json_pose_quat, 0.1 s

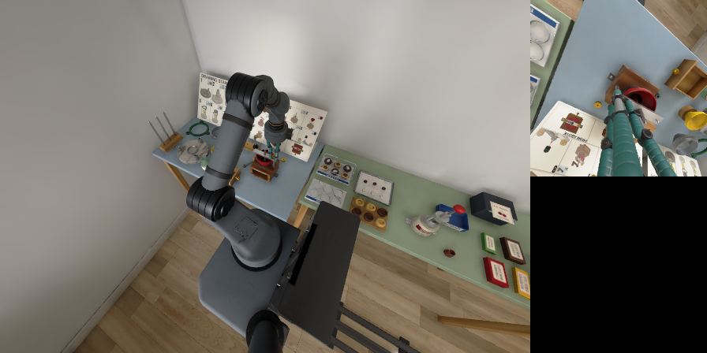R 217 -438 160, 0 0 -100, 26 97 -1, 23. Camera -25 106 847, 27 -49 -83, -88 -48 0
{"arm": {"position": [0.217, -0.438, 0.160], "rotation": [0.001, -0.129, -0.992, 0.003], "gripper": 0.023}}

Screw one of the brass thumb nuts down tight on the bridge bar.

{"arm": {"position": [0.216, -0.437, 0.160], "rotation": [-0.004, -0.373, -0.928, 0.003], "gripper": 0.014}}
